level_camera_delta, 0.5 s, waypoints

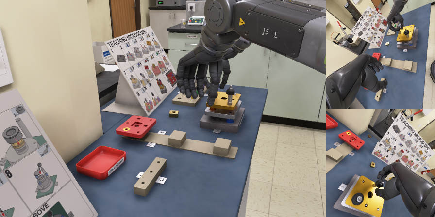R 165 310 913, 0 100 1, -90 0 43, 29, tips 12 24 124, 24 67 125, 7 69 126, -10 42 58, -22 41 52. L 89 237 620, 0 100 0, 38 0 -92, 36, tips 15 -21 124, 21 -72 125, 4 -72 125, -12 -73 122, -27 -75 109. Base. Camera 439, -1 40 92, 100 2 0

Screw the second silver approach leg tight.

R501499500499399500501t503501500i500502500m500500500r500499507l501498506 L499500500500500500499t500499500i500500500m500500500r500500500l500500500 B500499500
